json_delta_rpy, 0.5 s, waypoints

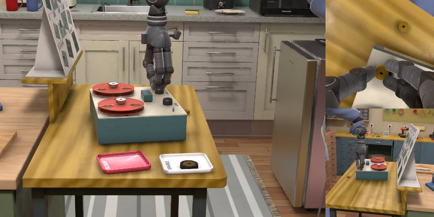R 678 -167 102, 0 0 -100, -63 77 0, 12, tips 0 -18 176, 15 16 178, -15 16 178. Base. Camera 354 1443 512, 18 -94 -29, -98 -19 2

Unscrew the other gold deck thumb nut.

{"arm": {"position": {"x": 1.0, "y": 2.6, "z": 0.2}, "rotation": {"roll": 0.2, "pitch": -0.5, "yaw": 55.4}, "grip": 0.00, "thumb": {"thumb_x": 0.0, "thumb_y": 8.8, "thumb_z": -3.3}, "index": {"index_x": 0.0, "index_y": -6.1, "index_z": -2.0}, "middle": {"middle_x": 0.0, "middle_y": -5.7, "middle_z": -2.0}}, "base": {"forward": 0.0, "left": 0.1, "turn_left": 0.0}}
